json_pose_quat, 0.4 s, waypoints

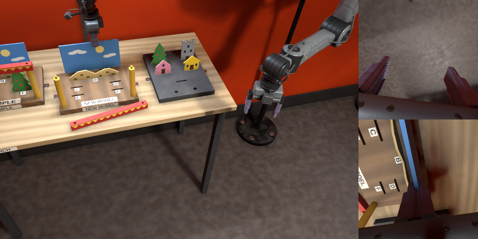R 132 -760 1003, 0 1 -100, -91 -42 0, 5. L 388 -53 990, 0 0 -100, 0 100 0, 94. Base. Camera 1276 -285 1847, -67 -5 -74, -14 99 6
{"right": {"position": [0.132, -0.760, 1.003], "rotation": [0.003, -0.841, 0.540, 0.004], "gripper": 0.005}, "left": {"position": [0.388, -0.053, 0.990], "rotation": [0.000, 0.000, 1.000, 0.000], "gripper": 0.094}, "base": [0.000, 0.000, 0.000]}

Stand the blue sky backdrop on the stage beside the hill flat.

{"right": {"position": [0.132, -0.760, 0.997], "rotation": [0.002, -0.844, 0.536, 0.001], "gripper": 0.000}, "left": {"position": [0.389, -0.054, 0.989]}}
